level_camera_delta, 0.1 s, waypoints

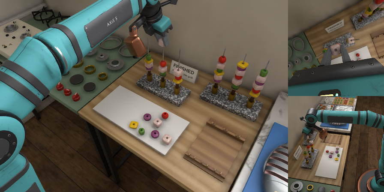R 45 472 729, 28 93 23, 65 0 -76, 28. Camera 737, -4 73 69, 100 6 0

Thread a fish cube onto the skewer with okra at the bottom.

R500543500500500500499
